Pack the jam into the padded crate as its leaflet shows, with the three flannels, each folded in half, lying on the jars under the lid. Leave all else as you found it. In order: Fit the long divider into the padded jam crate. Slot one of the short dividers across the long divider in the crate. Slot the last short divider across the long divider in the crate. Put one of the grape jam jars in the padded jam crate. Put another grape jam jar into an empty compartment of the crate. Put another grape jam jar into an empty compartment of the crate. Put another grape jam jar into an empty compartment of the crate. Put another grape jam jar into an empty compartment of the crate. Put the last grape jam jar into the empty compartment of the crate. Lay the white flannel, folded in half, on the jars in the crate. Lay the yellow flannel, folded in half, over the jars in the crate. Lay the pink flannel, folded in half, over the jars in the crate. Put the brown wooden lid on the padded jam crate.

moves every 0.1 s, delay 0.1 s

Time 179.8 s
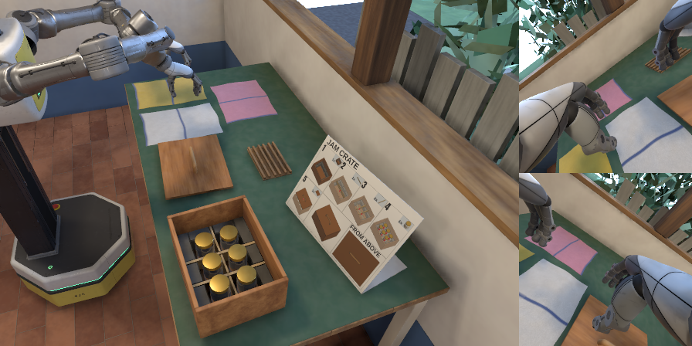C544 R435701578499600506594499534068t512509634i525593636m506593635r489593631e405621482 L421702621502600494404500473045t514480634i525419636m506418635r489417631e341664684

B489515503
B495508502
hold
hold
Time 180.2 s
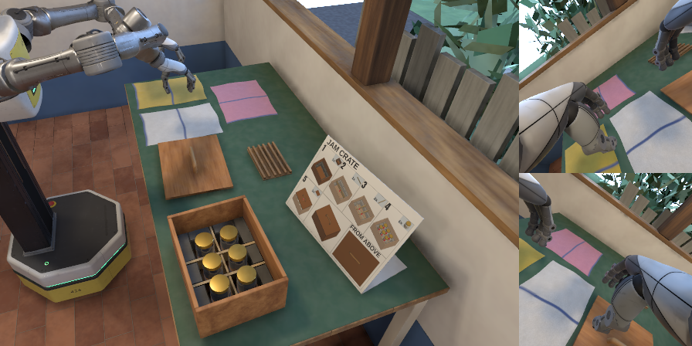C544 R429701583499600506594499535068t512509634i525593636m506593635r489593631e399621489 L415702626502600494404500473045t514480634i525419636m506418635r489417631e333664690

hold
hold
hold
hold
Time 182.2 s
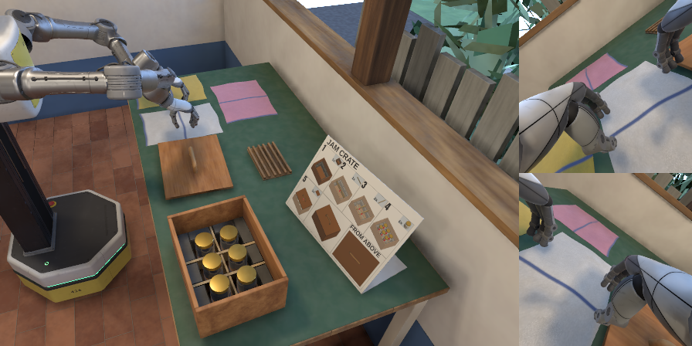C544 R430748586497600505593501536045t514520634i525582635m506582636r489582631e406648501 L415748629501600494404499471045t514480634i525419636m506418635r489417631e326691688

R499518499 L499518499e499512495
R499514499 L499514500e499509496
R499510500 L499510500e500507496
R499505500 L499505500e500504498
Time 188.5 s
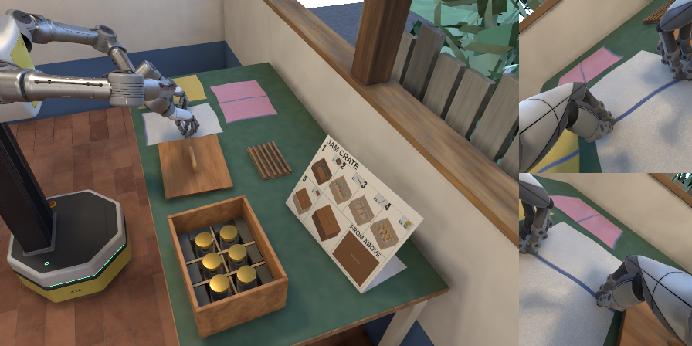C544 R429758586498600505593500537005t517544635i526553635m507578635r488555631e406656503 L415759628502600494404500471000t518453632i526447635m507427633r489439632e325698685

Rt504531485i494483492 L499502499t502478490
Rt503527487 Lt502477489r500502500
Rt503526487m500498499r500499500 L499501499t502477489m500501500
R499500500t503525488 Lt502477489
R499501500t503525488 Lt502477489
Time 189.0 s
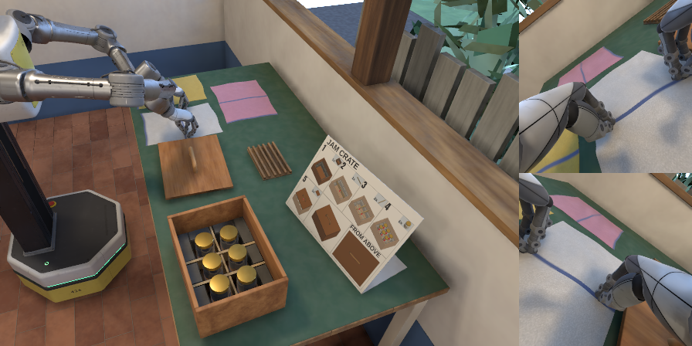C544 R430759586498600505593500536000t519550633i528554636m507569633r488558631e406657503 L415759628502600494404500471000t518453633i526447635m506430633r489442632e325698685

Rt503525488 Lt502477489
Rt503525488 Lt502477489
Rt503525488 Lt502477489
Rt503525487 Lt502477489
Rt503525487 Lt502477489
Rt503525487 Lt502477489
R499502500t503525488 Lt502477489
R499501500t503525488 Lt502477489
Rt503525488 Lt502477489
Rt503525487 L499502499t502477489
Rt503525487 Lt502477489
Rt503525487 L499501499t502477489
Rt503525488 Lt502477489
Rt503525488 Lt502477489
Rt503525488 Lt502477489
Rt503525487 Lt502477489
Rt503525487 Lt502477489
Rt503525487 Lt502477489
Rt503525487 Lt502477489
Rt503525488 Lt502477489m500501500
R499500500t503525488 L499499499t502477489
R499496500t503525487 L499496499t502477489
R499492500t503525487i492482492 L499492500t502477489r500501500
R499490499t503524488r500499500 L499489500t502477489
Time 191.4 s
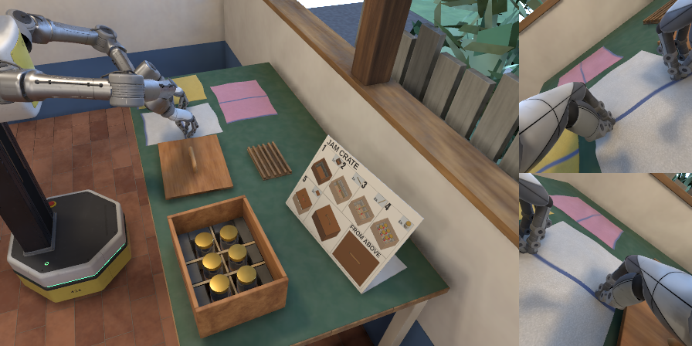C544 R429758586498600506593500536000t519551633i528554636m507569633r488558631e406656503 L415758628501600494404500471000t518452633i526447636m506431633r489442632e325698685

R498491499t503524488 L499491500t499502502i498502499m501498502r500504500
Rt503524488m500499500 L499495499t500501502m501500502r500506500
Rt502523488i494483492 Lt500501501i499499500m500501502r500501500
Rt502523488i494483492 Lm500503501
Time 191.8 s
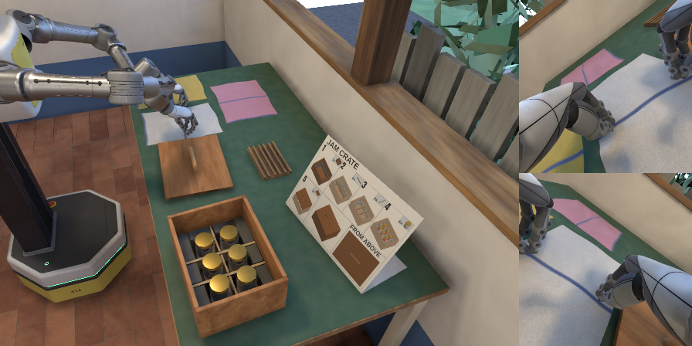C544 R429755587498600506593500536000t519552633i527556636m507569633r489557631e406654503 L415755628501600494404500471001t518455635i526446636m507430634r489446632e325696686

R499499499t502523488i493484492 Lm500503500
Rt502523488i492488494 Lt499506502i500492502m500507497r500501499
Rt505521488i494486493 Lt496523504i501475504m499518482r500511489
Ri499480491 Lt494534502i496460502m499521463r501519467
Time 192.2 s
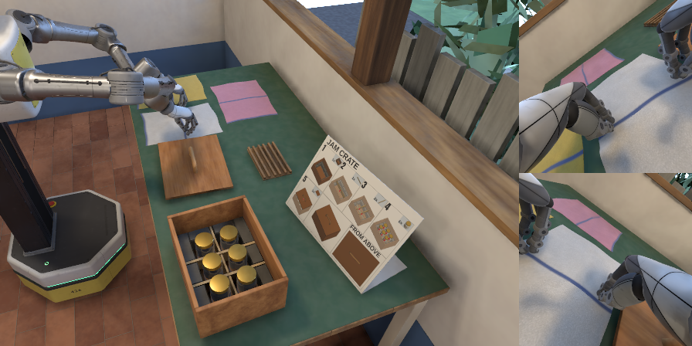C544 R429755586498600506593500536000t519552633i523560637m507568633r489557631e406654503 L415755628501600494404500471001t517456635i526443636m506434635r489445632e325696686

Rt504518488i497481492 Lt494541498i493458497m500513459r501512450
Rt504516489i494485493 Lt496530497i493472496m501503469r500500454
Rt503513491i493489495 Lt497523495i494482495m501500484
Lt498512497
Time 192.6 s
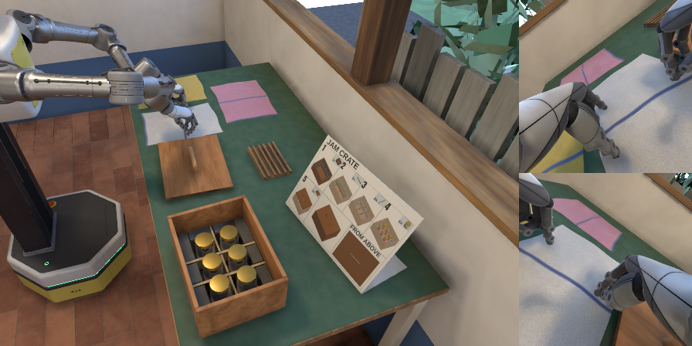C544 R429755586498600505593500536000t520557629i530554635m507568633r489557631e406654503 L415755628501600494404500471056t510498636i520399638m506454590r490461581e325696686

Rt503512492i494489496 Li498494498m500499495r500498498
Ri495491497
Rt501503496i497498500m499496497r500499499
Rt496481504i498521504m499484483r500489489
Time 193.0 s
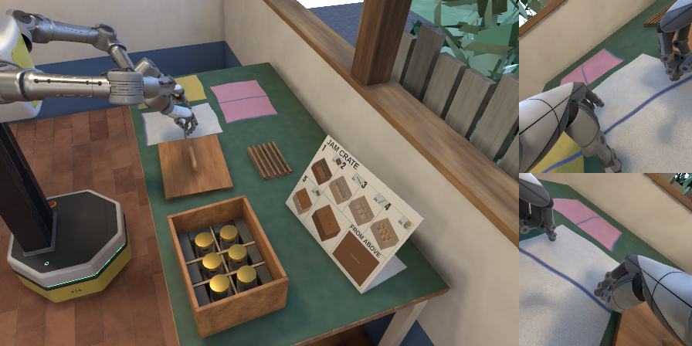C544 R429755586498600505593500536000t520556628i531555635m507568633r489557631e406654503 L415755628501600494404500471073t509510633i517390635m506453581r489456571e325696686

R499499500t492453506i496544502m499479465r501480467
Rt489434503i492554498m500486460r501487451
Ri492534497m501494470r501499456
Rt496473496i494518495r500505475
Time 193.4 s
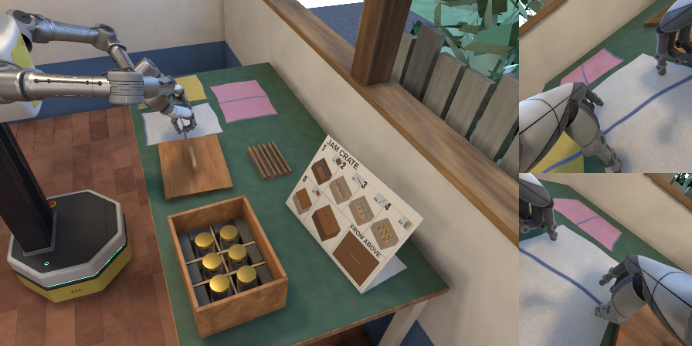C544 R429755587498600505593500536041t513514635i527596639m505547598r489537598e406654503 L415755628501600494404500471074t509510633i517388634m506453581r489456571e325696686

Ri495506498m501499493r500503491
Rt500499500m500500495r500501497
Rt500501501i497501500
Rt500502501
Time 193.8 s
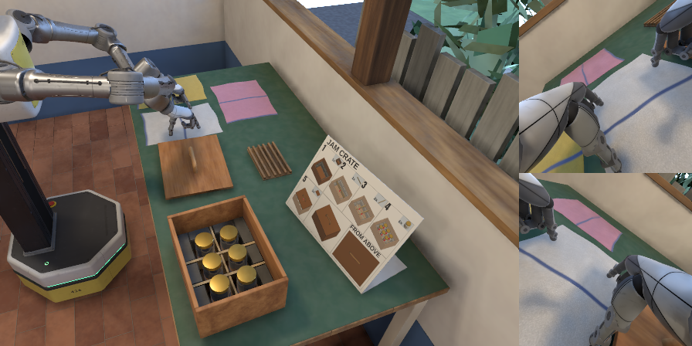C544 R429755587498600505593500536076t509488632i519614634m507546582r489543572e406654503 L415755628501600494404500471074t509510633i517388634m506453581r489456571e325696686

Rt500501500i499499500
Rt501505501i499498501 Lt501496501i500502501
R500500498t501508501i499496501 L499500500t501492501i499505501
R500501498500501500500t502511501i499494500 L498500501501499500500t502490501i500508501
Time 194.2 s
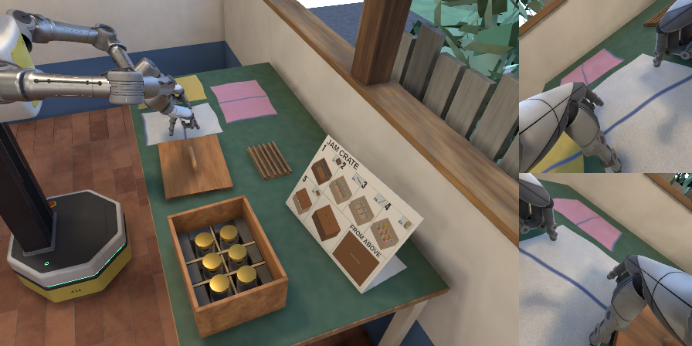C544 R429755587498600505593500536072t509490633i517610635m506547580r490543572e406654503 L415755628501600494404500471073t509510633i517389635m506453581r489456571e325696686

R500501498499501499500t502512500i499491500 L498501502t502489500i500509500
R499501498499501499500t502511500i500490500 L499501501501499500500t502490500i500510500
R499501497t501505500i500495500 L499501502501499500500t500499500
R499502497499501500500t501504500i500495500 L498501501501499500500t500493500i500508500m500500499r500500499
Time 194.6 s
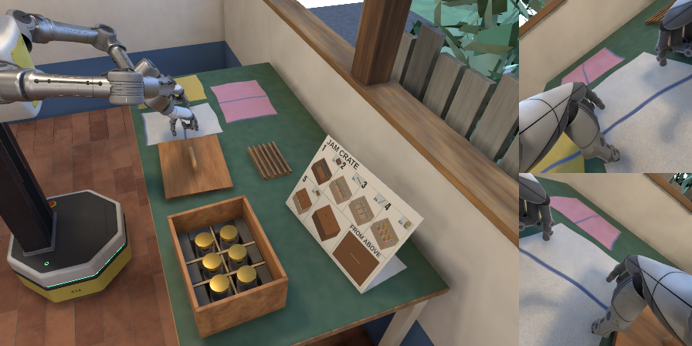C544 R430756586498600505594500535053t511504633i516600635m506547580r490543572e406655503 L414756629501600495405500470053t511496634i517400635m506453581r489456571e325696686

R500501497499502500500i500499500 L498501501501499500500t500499500i500501500r500501500
R500501498t500508500i500494500m500500499r500500499 L498501501501499500500t501497500i500502500
R500501498500501499500t500501500i500499500m500501500 L499501502501499500500t500495500i500507500
R500501498499501499500t500502500i500497500 L499501501t501485499i501518499m500500497r500500497
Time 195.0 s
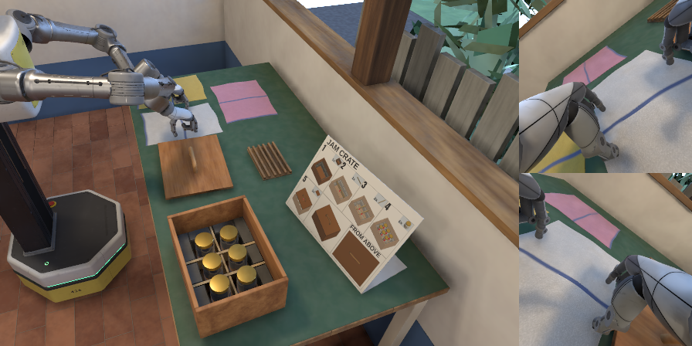C544 R430757585498600504594500534046t512509633i516596635m506547580r490543572e406655503 L414757630501600497405500469047t511493634i516405636m506453580r489457571e325697686

Rt500497500 L499500500500499500500t500501500i499500500m500500501r500499500
R499499499i500499500 Lt499505500i499493500m500500501
L499499500t499508500
Li500496500
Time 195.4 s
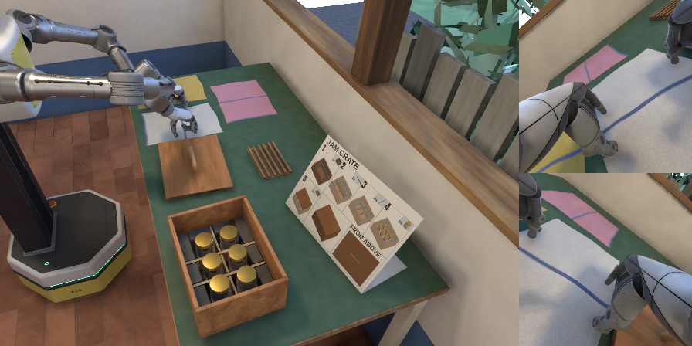C544 R430757584499600503595500533045t512509634i516593635m506548580r490543571e406655503 L414757630501600497406500467041t512489634i516410636m506453580r489456571e325697686

Rm500499500
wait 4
R499500500 L499500499
R499501500 L499501499
R499502499 L499502499
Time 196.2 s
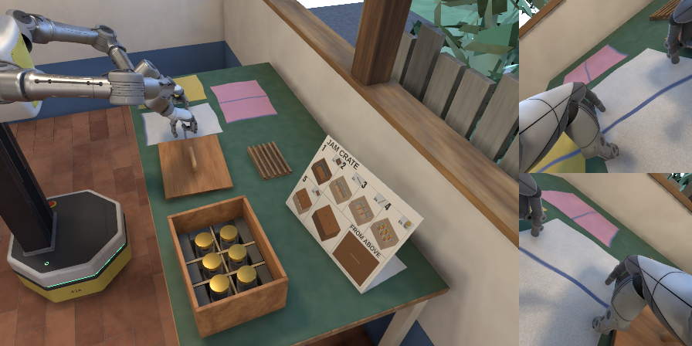C544 R430757584499600503595500533045t512509634i516593635m506547580r490543571e406655504 L414757631501600497405500467046t512492634i516406636m506453580r489456571e325697686

R499502499 L499502500
L499502500
R499501500 L500502500
R499502500 L499503499t500495500i501504500m500500499r500500499
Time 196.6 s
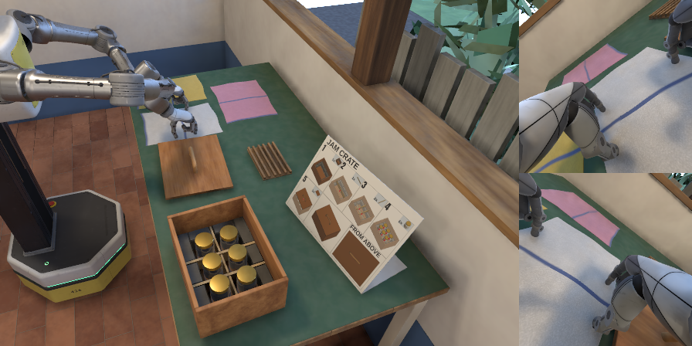C544 R430758584499600503595500533045t512509634i516593635m506547580r490543571e406656504 L414758630501600497405500467046t512492634i516406636m506453580r489456571e324698685

R499503500 Lt500490500i501509500m500500496r500500497
L499502500t500490500
Ri500501500 L500502500t500492500m500500497r500500497
Rt500500501 Lt500494500i500505500m501500497r500500497
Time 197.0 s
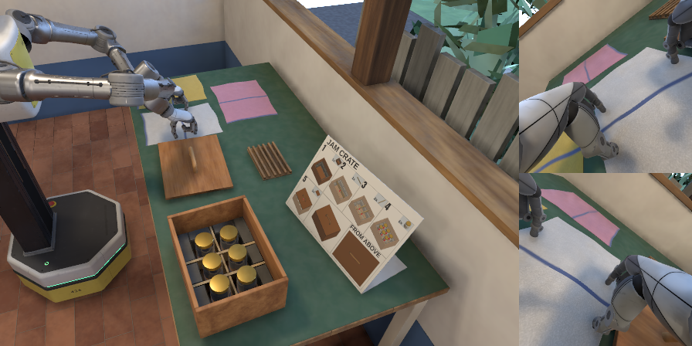C544 R430759584499600503594500533045t512508633i516593635m506547580r490543571e406657504 L414758630502600497405501467042t512489634i516409636m506453577r489456569e324698685

R499502500 Lt500496500i500503500m501500497r500500497
Lt500497500i500502500m500500497r500499497
Rt500499500 Lt500498500i500501500m500500499r500499499
Lm500500501r500500501
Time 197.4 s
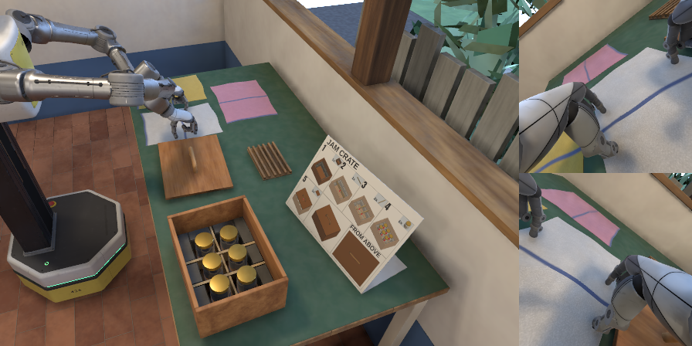C544 R430759584499600503594500533045t512508634i516593635m506547580r490543571e406656504 L414758630502600497405501467040t512488634i516410636m507453573r489456565e324698685

R499501499t500501500i500497500 L499502500t500499500m500500503r500501503
Rt500506500i501492500m500500497r500501498 Li501500500m500500503
Rt500506500r500500497 Lm500500503r500500502
Rt500505500i500494500m501500496r500500497 Lr500500502
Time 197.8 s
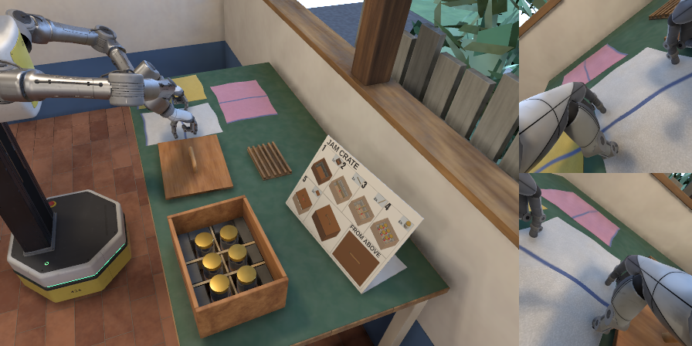C544 R430759584499600503595500533044t512509634i517590635m506547579r489544570e406656504 L414758630502600497405500467041t512488634i516410636m507453576r489456568e324698685

Rt500504500m501500497r500500497 Lm500500502
Rt500503500i500498500m500500497r500501497
Rt501512499i501490499 Lt500491500i500508500
R499502500t502525497i502477497m500501498 Lt501479497i501521497m500500498r500500498
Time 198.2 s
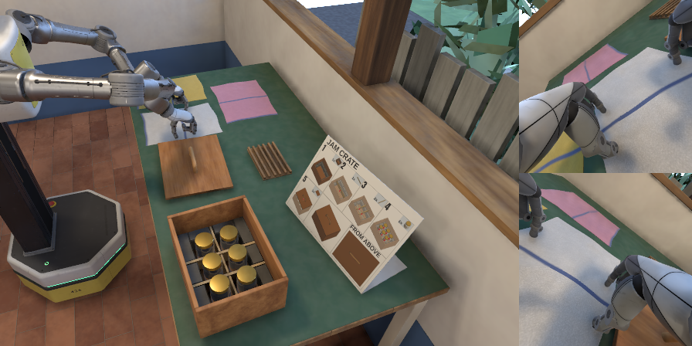C544 R430759584499600503594500533042t512509634i517588635m507547575r489544566e406656504 L414758630502600497406500467041t512488634i516410635m507453578r489456569e324698685

Rt503538492i503465491m500501497r500501498 Lt503465493i503533493m500500497r500500497
Rt503538491i503468490m500500497r500501497 Lt503462490i504535490m500500497
Rt502530490i503477491m500500497 Lt503469490i504525491m500500497r500500497
Rt500513497i502490498m500500497r500501497 Lt500485496i501512497m500500497r500499497
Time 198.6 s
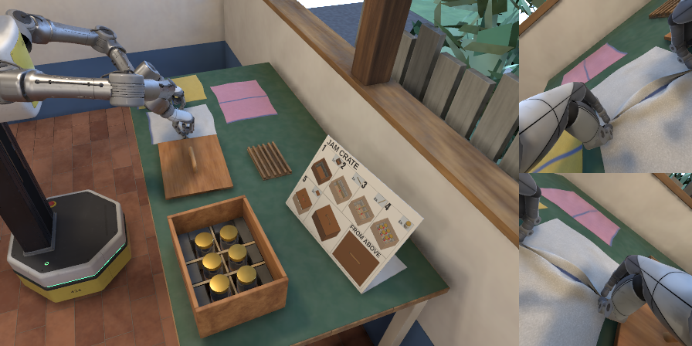C544 R430759585499600503595500533000t517541629i519556629m507547571r489545563e406657504 L414759630501600497405500467000t518458629i519441629m507453575r489456566e324698685

R499500499t499507499i501496500 Lt499492499i500506500m500500497
R499501499t498501501i499501502m500501498 L499501499t498499500i498500501m500500497r500499497
Rt499500500i499502501 Lt498502501i499497502m500500497r500499497
R499502499t500509497i501493498m500501500 Lt498505501i499494502m500500497
